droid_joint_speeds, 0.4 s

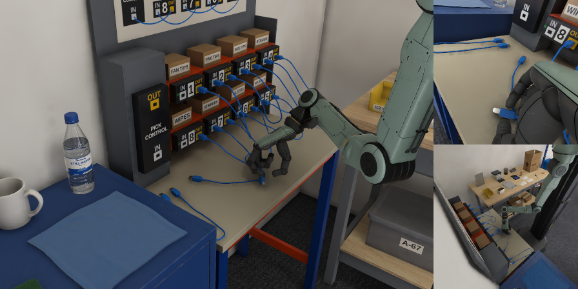R joints 26 3 94 43 -98 -54, 464 -17 27, -25 28 -93, 75 66 0, 11, tips 22 35 129, 23 79 131, 8 52 89, -14 48 80. Torso joints 735. Base. Camera -176 830 714, 63 -61 -48, -69 -72 2

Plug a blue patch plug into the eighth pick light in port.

[-0.24, -0.01, 0.11, -0.24, 0.16, 0.07, 0.83, 0.000, -0.014, 0.001, -0.003, 0.013, 0.000, 0.000, 0.000, 0.000, 0.000, 0.000, 0.000, 0.000, 0.000, 0.000, 0.000]
